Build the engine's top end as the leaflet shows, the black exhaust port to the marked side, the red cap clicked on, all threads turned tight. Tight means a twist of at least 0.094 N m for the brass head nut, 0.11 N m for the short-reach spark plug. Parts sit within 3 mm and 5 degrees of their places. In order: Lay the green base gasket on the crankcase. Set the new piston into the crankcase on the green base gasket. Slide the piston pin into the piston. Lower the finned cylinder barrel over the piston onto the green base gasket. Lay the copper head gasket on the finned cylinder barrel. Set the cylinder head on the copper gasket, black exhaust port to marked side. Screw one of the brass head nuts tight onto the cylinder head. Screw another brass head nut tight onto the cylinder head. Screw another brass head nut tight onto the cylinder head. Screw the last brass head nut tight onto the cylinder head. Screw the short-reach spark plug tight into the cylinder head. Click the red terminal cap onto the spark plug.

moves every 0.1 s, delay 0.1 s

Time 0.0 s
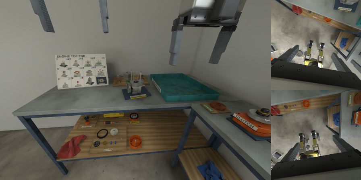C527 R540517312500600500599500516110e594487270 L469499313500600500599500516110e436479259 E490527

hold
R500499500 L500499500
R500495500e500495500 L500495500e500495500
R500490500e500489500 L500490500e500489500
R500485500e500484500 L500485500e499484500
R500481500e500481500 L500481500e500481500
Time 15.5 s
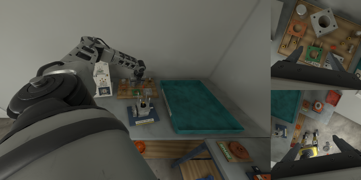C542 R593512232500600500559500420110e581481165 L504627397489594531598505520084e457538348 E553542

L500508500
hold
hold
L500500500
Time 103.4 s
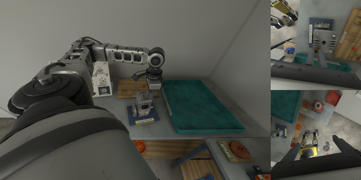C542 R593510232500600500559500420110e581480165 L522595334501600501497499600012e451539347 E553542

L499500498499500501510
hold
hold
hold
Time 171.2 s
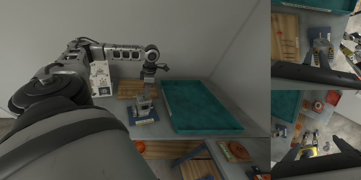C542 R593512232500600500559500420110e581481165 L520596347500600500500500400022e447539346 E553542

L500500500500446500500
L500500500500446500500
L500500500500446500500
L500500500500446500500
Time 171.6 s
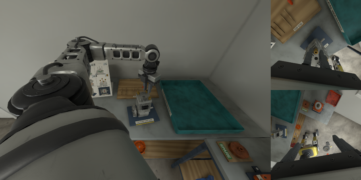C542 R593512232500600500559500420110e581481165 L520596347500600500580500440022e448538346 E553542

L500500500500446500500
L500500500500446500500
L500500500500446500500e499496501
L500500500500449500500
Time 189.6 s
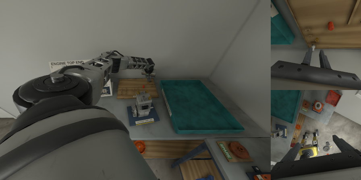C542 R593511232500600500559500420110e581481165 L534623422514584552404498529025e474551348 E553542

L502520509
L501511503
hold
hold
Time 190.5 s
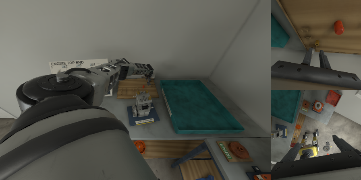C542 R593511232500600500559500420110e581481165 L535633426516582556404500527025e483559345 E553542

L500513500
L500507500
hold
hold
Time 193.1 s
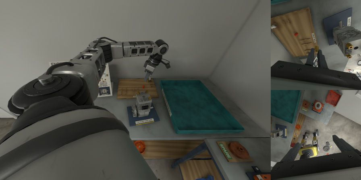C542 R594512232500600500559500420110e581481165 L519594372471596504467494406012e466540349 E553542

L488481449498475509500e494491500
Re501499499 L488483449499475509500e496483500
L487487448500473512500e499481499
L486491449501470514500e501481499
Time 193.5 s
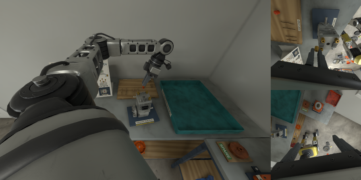C542 R593512232500600500559500420110e581481165 L513587350460591490506491401012e464536349 E553542

L489499455502471515500e505484499
L491506464502475514500e507494500
L495512478500485509500
L498515490
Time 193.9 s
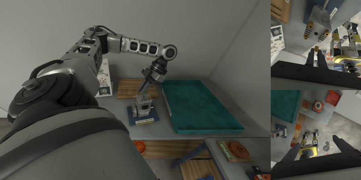C542 R593512232500600500559500420110e581481165 L508587332448581474545500411012e466530349 E553542

L499510497500499500500
hold
hold
hold
hold
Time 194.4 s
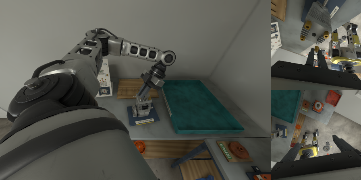C542 R593512232500600500559500420110e581481165 L508590331448581474546500411012e466531349 E553542

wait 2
L500504500
L500508500
L500508499
L500507499
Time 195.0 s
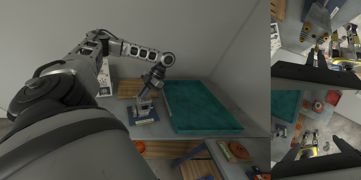C542 R593512232500600500559500420110e581481165 L508592331448581473546500411012e466532349 E553542

L500506500
L500508500
hold
hold
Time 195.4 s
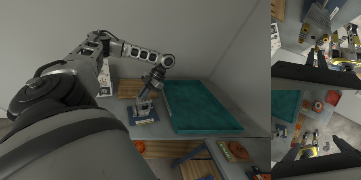C542 R593512232500600500559500420110e581481166 L508593331448581474546500411012e467533350 E553542

L499507501
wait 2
L499505502
L499503503
L498502502
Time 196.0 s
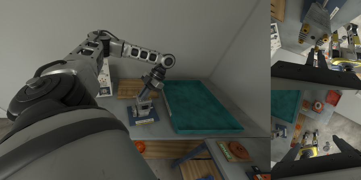C542 R593512232500600500559500420110e581481166 L508593331448581473546500411012e466533349 E553542

L497502501
L498501499
L500500498
hold
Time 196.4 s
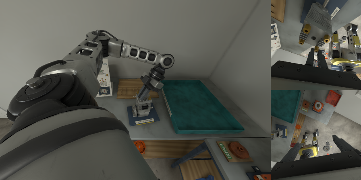C542 R593512232500600500559500420110e581481165 L508593331449582474546500411012e465533349 E553542

L501500498
L502500499
hold
L502500500
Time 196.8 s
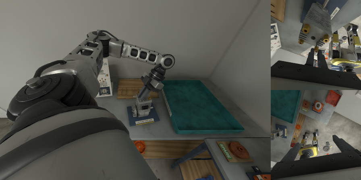C542 R593512232500600500559500420110e581481165 L508593330448581474546501411012e466533349 E553542

L502500501
L501499501
L500500500
L500502500
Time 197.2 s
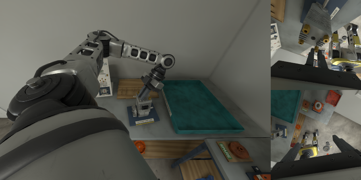C542 R593512232500600500559500420110e581481165 L508593331448581474546500411012e466533349 E553542

L500504500
L500504500
hold
hold
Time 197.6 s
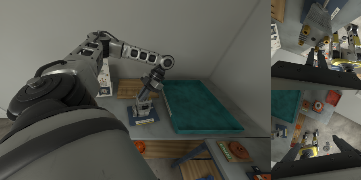C542 R593512232500600500559500420110e581481165 L508594331448581474546500411012e466533349 E553542

L500501500500511500500
L500501500500522500500
L500501500500526500500e513493500
L500501500499526500500e514486499
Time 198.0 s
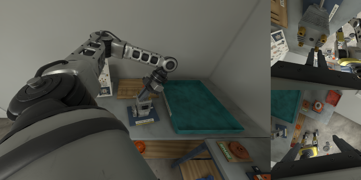C542 R593512232500600500559500420110e581481165 L508594331444581485526501403012e469533349 E553542

L499501500499527500500
L499501500499527500500
L499501500499526500500
L499501500499524500500
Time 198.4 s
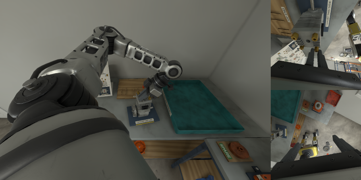C542 R593512232500600500559500420110e581481165 L507594332443581509486501401012e473529349 E553542

L499501500499515500500
hold
hold
L499501499500500501510
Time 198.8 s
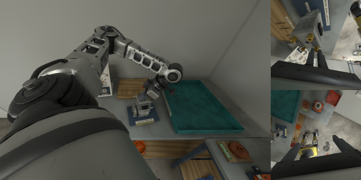C542 R593512232500600500559500420110e581481165 L508594332445582519468501405012e474529349 E553542

L499501499500500501509
hold
hold
L500500500499500499500
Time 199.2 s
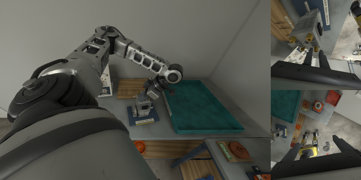C542 R593512232500600500559500420110e581481165 L507595332445581519468500405021e475529349 E553542

L500499501498500494500
L501499502497500489500
L500499502496498487500
L500500501496496487500
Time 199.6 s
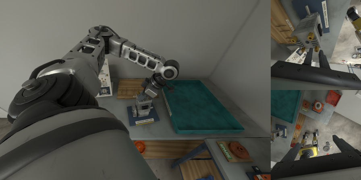C542 R593512232500600500559500420110e581481165 L508594333456589514470500405021e466529349 E553542

L501501499496494487500
L502501499497491487500
L502502499498486487500
L502502499498481487500
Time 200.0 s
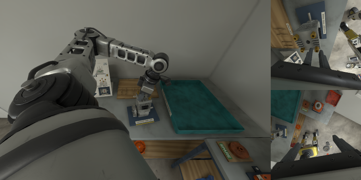C542 R593512232500600500559500420110e581481165 L508595332471596506481500402021e457531348 E553542

L502501499499474487500
L502501499501468487500
L502501500503461487500
L501501500505455488500
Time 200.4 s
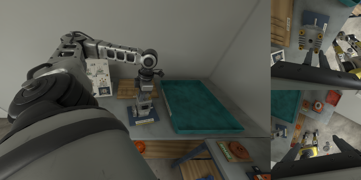C542 R593512232500600500559500420110e581481165 L509595332490600498524500403021e445533345 E553542

L500501500504455493500
L500501500501459498500
L501500500500461500500e500498499
L500500500500461500500
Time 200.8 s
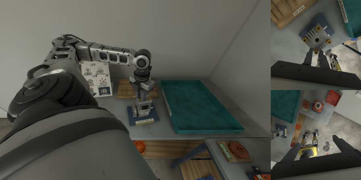C542 R593512232500600500559500420110e581481165 L509596332500600500583500444021e438535342 E553542

L500500500500461500500
L499500500500461500500
L500500500500461500500
L500500500500464500479
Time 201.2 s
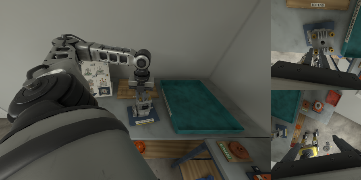C542 R593512232500600500559500420110e581481165 L509596332500600500600500492021e438535342 E553542

L500500500500478500500
L500500500500492500500
hold
L500500500500504500500
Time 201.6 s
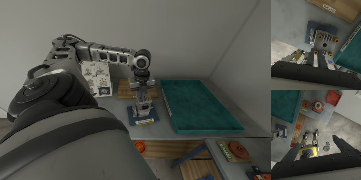C542 R593512232500600500559500420110e581481165 L509596332500600500598500520012e438535342 E553542

L500500500500525500500
L500500500500547500500e500497500
L500500500500556500500
L499500500500557500500
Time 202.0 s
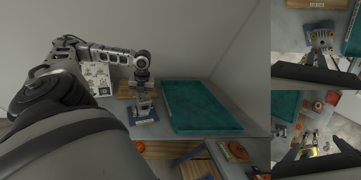C542 R593513232500600500559500420110e581482165 L509597332500600500596500473012e438536342 E553542

L499500500500558500500
L499500500500558501500
L499500500500557501500
L499500501500557500500
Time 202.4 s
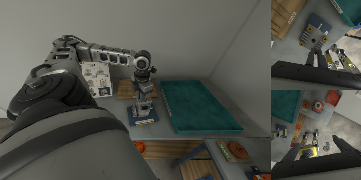C542 R593513232500600500559500420110e581481165 L509597332500600500541500409012e438536342 E553542

L498500501500558500500
Re500501500 L498500501501558500500e500497500
L498500502501558500500
L498500502501558501500
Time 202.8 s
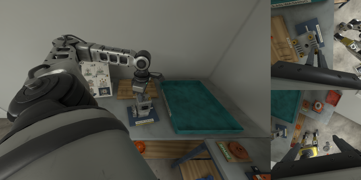C542 R593513232500600500559500420110e581481165 L509596332501600500446500416012e438535342 E553542

L499500502501557501500
L499500502501557500500
L499500503500558500500
L499500503501558500500
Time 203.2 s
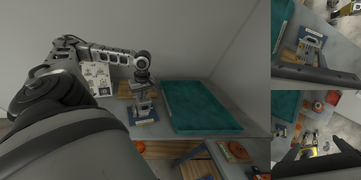C542 R593512232500600500559500420110e582481165 L509596331500600499403500477012e438536342 E553542

L499500503501557500500
L500500503501557500500
L500500503501558500500
Re500501500 L500500503501558499500e499497500
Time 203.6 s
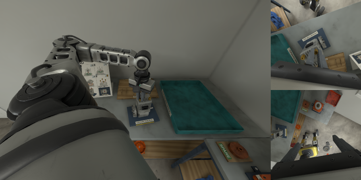C542 R593512232500600500559500420110e582481165 L509597332500600500420500560012e438536342 E553542

L500500502500557499500
L501500502500553500500
L501500502500533500500
L501500502500512499500
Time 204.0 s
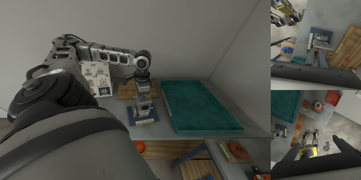C542 R593512232500600500559500420110e582481165 L509596332499600500491500600012e438535342 E553542

hold
hold
L501500502501499500510
hold
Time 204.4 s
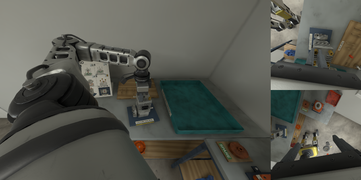C542 R593512232500600500559500420110e582481165 L509596332500600499493501600013e438535342 E553542

hold
hold
L500500499500496499500
L500500500500477499500
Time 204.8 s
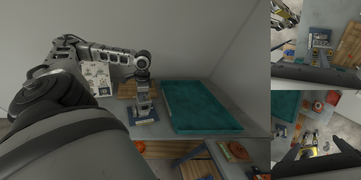C542 R593512232500600500559500420110e582481165 L509596332500600500492500600022e438535342 E553542

L500499500500457500500
L500499500500448500500
L500500500500446500500
L500500500500446500500
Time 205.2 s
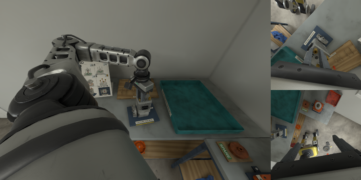C542 R593512232500600500559500420110e582481165 L509596332500600500427500568022e438536342 E553542

L500500500500446500500
Re500501500 L500500500500446500500e501497500
L500500500500446500500
L500500500500446500500
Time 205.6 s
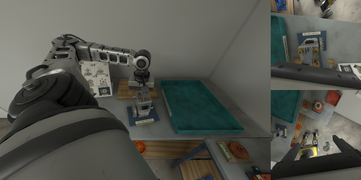C542 R593512232500600500559500420110e582481165 L509596332500600501400500503022e438535342 E553542

L500500499499446500500
L500500500500446500500
L500500500500446500500
L500500500500446500500
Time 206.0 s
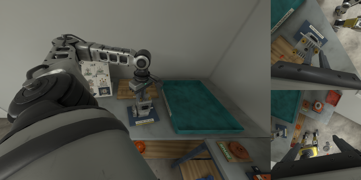C542 R593512232500600500559500420110e582481165 L509596332500600500430500428022e438535342 E553542

L499500500500446500500
L500500500500446500500
Re500501500 L500500500499446500500e501497500
L500500500499446500500
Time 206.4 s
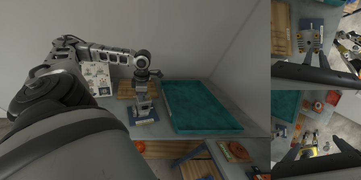C542 R593512232500600500559500420110e582481165 L509596332500600500505500400022e438536342 E553542

L500500500500446500500
L500500500500446500500
L500500500500446500500
L500500500500446500500
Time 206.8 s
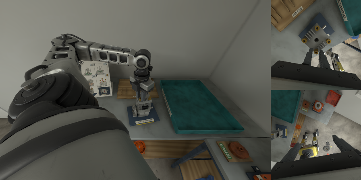C542 R593512232500600500559500420110e582481165 L509596332500600500583500444022e438535342 E553542

L500500500500446500500
L500500500500446500500
L500500500500448500500
L500500500500453500500e501497500
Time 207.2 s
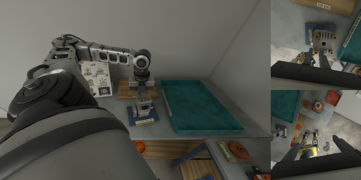C542 R593512232500600500559500420110e582481165 L509596332500600500599500512022e438535342 E553542

L500500500500460500478
L500500500500477500500
L500500500500492500500
hold
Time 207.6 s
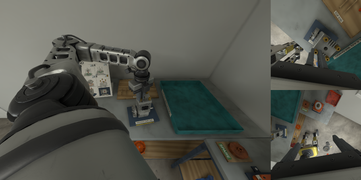C542 R593513232500600500559500420110e582482165 L509597332500600500583500556012e438536342 E553542

L500500500500504500500
L500500500500525500500
L500501500500546500500
L500501500500555500500
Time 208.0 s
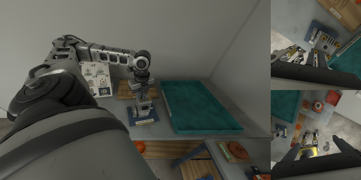C542 R593513232500600500559500420110e582482165 L509597332500600500594500533012e438536342 E553542

L500501500500557500500
L500501500500558500500
L499500500500557500500
L499501500500557500500
